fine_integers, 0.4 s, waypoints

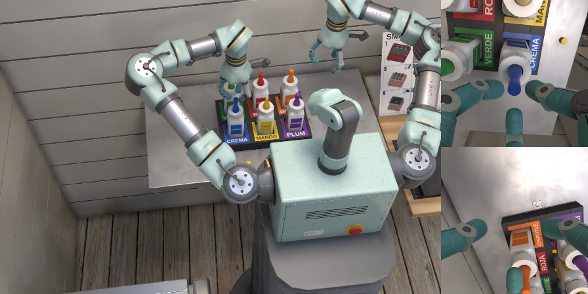R 526 -129 237, 1 1 -100, -73 68 0, 60, tips 0 -38 146, 33 19 146, -33 19 146. L 433 178 227, 0 0 -100, -81 -59 0, 25, tips 0 21 147, 18 -10 146, -18 -11 146. Base. Camera -661 318 1497, 58 -5 -81, -11 -99 -2
52627,-12914,23662,-12461,28686,102,5988,0,-3813,14629,3298,1895,14644,-3265,1877,14620,43304,17751,22711,27981,-14265,27,2537,0,2067,14659,1803,-981,14612,-1795,-1063,14636,0,0,0

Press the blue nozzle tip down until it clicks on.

52630,-12912,23660,-12463,28685,90,6064,0,-3883,14636,3319,1945,14647,-3287,1901,14609,43301,17813,22685,27913,-14385,16,1083,0,1165,14663,1224,-709,14621,-1119,-617,14647,4,6,2
